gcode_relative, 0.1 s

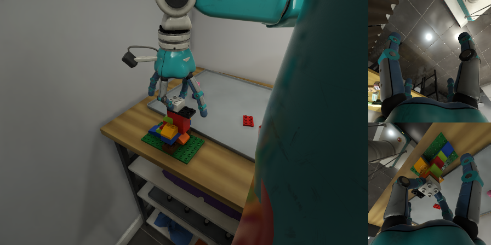R 325 -361 143, 1 1 -100, -3 -100 -1, 25, tips 0 -19 121, 76 0 122, 0 19 122, -76 0 122. L 97 519 185, 0 0 -100, 0 -100 0, 126, tips 0 73 123, 73 0 123, 0 -73 123, -73 0 123. Base. Head -58 40. Camera 118 -71 376, 41 -65 -64, -85 -53 0

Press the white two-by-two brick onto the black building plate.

T1 G91 G1 X0.4 Y0.0 Z-0.1 A0.0 B0.0 C0.0 S9.8
T2 G91 G1 X0.4 Y0.0 Z0.0
